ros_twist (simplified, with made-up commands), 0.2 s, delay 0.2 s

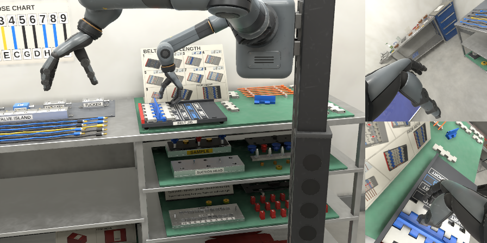R 479 -425 84, 46 8 -88, -84 -28 -46, 41, tips 16 18 123, 26 76 125, 6 76 124, -15 76 121. L 543 403 351, 0 0 -100, -92 -39 0, 96, tips 17 13 122, 29 -106 123, 6 -107 125, -18 -107 121. Base. Camera 38 1457 598, 19 -93 -31, -98 -18 -3

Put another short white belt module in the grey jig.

right_twist: {linear: {x: -0.226, y: -0.031, z: 0.008}, angular: {x: -0.05, y: 0.13, z: -0.02}}
right_gripper: {position: 0.049}
right_thumb: {thumb_x: 0.000, thumb_y: -0.005, thumb_z: 0.000}
right_index: {index_x: 0.000, index_y: 0.005, index_z: 0.000}
right_middle: {middle_x: 0.000, middle_y: 0.005, middle_z: 0.000}
right_ring: {ring_x: 0.000, ring_y: 0.005, ring_z: 0.000}
left_twist: {linear: {x: 0.000, y: 0.000, z: 0.000}, angular: {x: 0.00, y: 0.00, z: 0.00}}
left_gripper: {position: 0.096}
left_thumb: {thumb_x: 0.000, thumb_y: 0.000, thumb_z: 0.000}
left_index: {index_x: 0.000, index_y: 0.000, index_z: 0.000}
left_middle: {middle_x: 0.000, middle_y: 0.000, middle_z: 0.000}
left_ring: {ring_x: 0.000, ring_y: 0.000, ring_z: 0.000}
cmd_vel: {linear: {x: 0.000, y: 0.000}, angular: {z: 0.00}}
